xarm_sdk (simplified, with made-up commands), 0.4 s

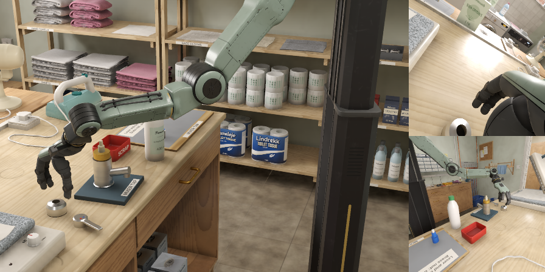R 729 224 77, 0 1 -100, 78 -63 0, 72, tips 20 11 149, 31 102 150, 8 102 150, -14 49 75. Camera 306 1645 850, 1 -92 -40, -100 -1 1
arm.set_servo_cartesian([729.4, 224.5, 76.7, -179.9, -0.4, 50.8])
arm.set_gripper_position(530)
arm.move_thumb(19.6, 10.7, 148.9)
arm.move_index(30.8, 101.7, 150.2)
arm.move_middle(8.2, 101.5, 150.3)
arm.move_ring(-13.8, 48.8, 75.0)

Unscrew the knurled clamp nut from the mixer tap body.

arm.set_servo_cartesian([697.6, 182.7, 152.7, -179.9, 0.2, 38.6])
arm.set_gripper_position(548)
arm.move_thumb(19.7, 9.9, 149.3)
arm.move_index(31.0, 102.5, 150.2)
arm.move_middle(8.2, 102.4, 150.3)
arm.move_ring(-13.8, 48.6, 80.0)
